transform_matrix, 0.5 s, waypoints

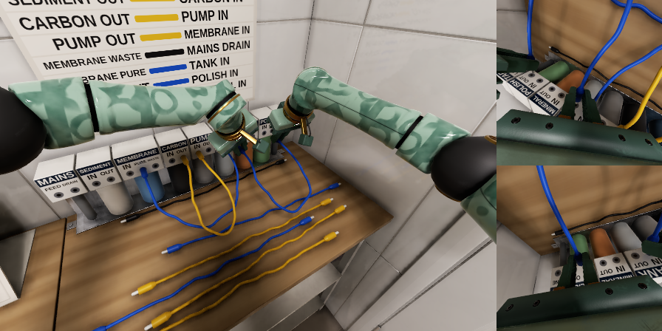R 738 -137 154, 47 19 -86, -37 93 1, 13. L 687 -25 154, 53 -18 -83, -40 81 -43, 13. Base. Head -5 39. Camera 203 -7 489, 77 -6 -63, -8 -100 0
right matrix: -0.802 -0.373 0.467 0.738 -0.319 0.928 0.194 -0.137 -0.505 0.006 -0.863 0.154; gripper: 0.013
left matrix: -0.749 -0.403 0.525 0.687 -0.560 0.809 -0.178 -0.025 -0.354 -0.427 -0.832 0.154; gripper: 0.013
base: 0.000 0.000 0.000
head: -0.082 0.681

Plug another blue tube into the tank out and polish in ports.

right matrix: -0.788 -0.403 0.465 0.745 -0.346 0.915 0.207 -0.133 -0.509 0.002 -0.861 0.143; gripper: 0.000
left matrix: -0.764 -0.380 0.521 0.697 -0.544 0.814 -0.204 -0.022 -0.346 -0.440 -0.828 0.142; gripper: 0.000
head: -0.084 0.684
